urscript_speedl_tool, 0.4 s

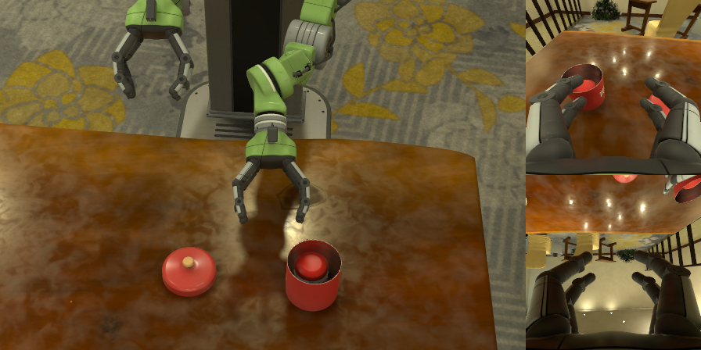R -172 958 1002, -2 58 -82, 100 0 -3, 59, tips 18 -37 146, 18 37 146, -18 37 147, -18 -37 146. L 26 1187 926, 1 41 -91, -100 1 -1, 87, tips 18 52 147, 18 -51 147, -18 -50 147, -18 50 147. Camera 1317, 1 76 65, 100 -1 0

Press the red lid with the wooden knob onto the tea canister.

speedl(in_tool([0.000, -0.001, 0.000, 0.00, 0.00, 0.00]), a=5) # right
rq_move(135) # right
set_thumb([0.000, 0.000, 0.000]) # right
set_index([0.000, 0.000, 0.000]) # right
set_middle([0.000, 0.000, 0.000]) # right
set_ring([0.000, 0.000, 0.000]) # right
speedl(in_tool([0.033, 0.228, 0.006, -0.15, -0.27, 0.08]), a=5) # left
rq_move(132) # left
set_thumb([0.000, -0.024, 0.000]) # left
set_index([0.000, 0.033, 0.000]) # left
set_middle([0.000, 0.033, 0.000]) # left
set_ring([0.000, -0.034, 0.000]) # left
